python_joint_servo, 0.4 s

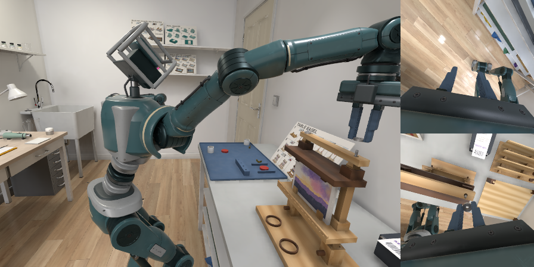R joints -4 131 -21 46 -44 102 -38, 278 -682 395, 0 0 -100, -12 -99 0, 19. L joints 103 82 -94 128 98 -97 46, 329 333 166, -1 0 -100, 0 -100 0, 46. Torso joints 351. Base. Camera -291 -778 514, 63 73 -28, 76 -64 3
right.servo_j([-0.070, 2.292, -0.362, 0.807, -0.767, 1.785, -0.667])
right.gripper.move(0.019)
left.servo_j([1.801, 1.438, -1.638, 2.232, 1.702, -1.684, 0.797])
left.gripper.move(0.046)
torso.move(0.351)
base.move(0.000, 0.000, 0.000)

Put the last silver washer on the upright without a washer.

right.servo_j([-0.087, 2.268, -0.354, 0.841, -0.766, 1.743, -0.649])
right.gripper.move(0.000)
